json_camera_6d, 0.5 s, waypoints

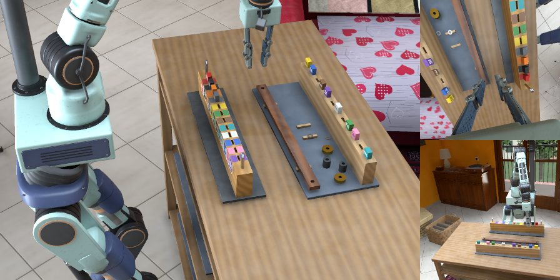R 126 -220 1837, -1 72 69, -98 14 -17, 30. Base. Camera 1169, -1 -77 -63
{"arm": {"position": [0.126, -0.220, 1.837], "rotation": [0.221, 0.677, -0.702, -0.975, 0.145, -0.168], "gripper": 0.030}, "base": [0.000, 0.000, 0.000]}

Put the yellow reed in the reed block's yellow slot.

{"arm": {"position": [0.269, -0.270, 1.911], "rotation": [0.230, 0.752, -0.617, -0.973, 0.158, -0.170], "gripper": 0.030}, "base": [0.000, 0.000, 0.000]}
